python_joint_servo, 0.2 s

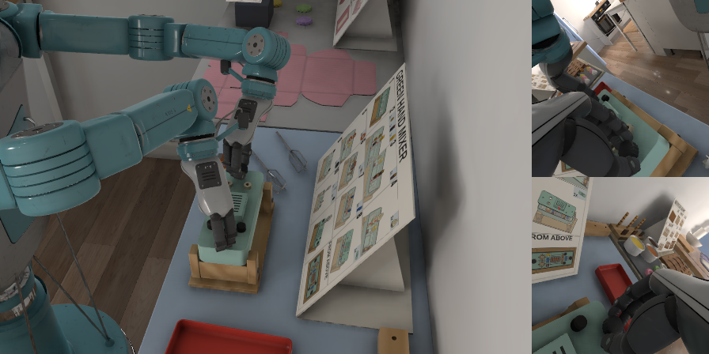R joints 120 18 -113 92 87 -103 144, 535 -169 117, 0 1 -100, 24 -97 0, 20, tips 15 29 124, 24 64 126, 7 63 126. L joints 93 6 -67 47 104 -90 -70, 566 4 120, 0 0 -100, 37 93 0, 20, tips 15 -28 125, 24 -62 126, 6 -63 126. Torso joints 248. Base. Camera 603 -784 768, 1 76 -65, 100 -2 -1
right.servo_j([2.089, 0.317, -1.976, 1.602, 1.518, -1.802, 2.511])
right.gripper.move(0.020)
right.move_thumb(0.015, 0.029, 0.124)
right.move_index(0.024, 0.064, 0.126)
right.move_middle(0.007, 0.063, 0.126)
left.servo_j([1.626, 0.098, -1.163, 0.822, 1.821, -1.563, -1.221])
left.gripper.move(0.020)
left.move_thumb(0.015, -0.028, 0.125)
left.move_index(0.024, -0.062, 0.126)
left.move_middle(0.006, -0.063, 0.126)
torso.move(0.248)
base.move(0.000, 0.000, 0.000)

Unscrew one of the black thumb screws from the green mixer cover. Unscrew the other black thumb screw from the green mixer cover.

right.servo_j([2.095, 0.326, -1.980, 1.626, 1.504, -1.786, 2.488])
right.gripper.move(0.004)
right.move_thumb(0.016, 0.034, 0.123)
right.move_index(0.024, 0.060, 0.125)
right.move_middle(0.007, 0.060, 0.124)
left.servo_j([1.615, 0.123, -1.163, 0.871, 1.813, -1.536, -1.169])
left.gripper.move(0.004)
left.move_thumb(0.016, -0.038, 0.122)
left.move_index(0.023, -0.058, 0.124)
left.move_middle(0.006, -0.060, 0.123)
base.move(0.000, 0.000, 0.001)
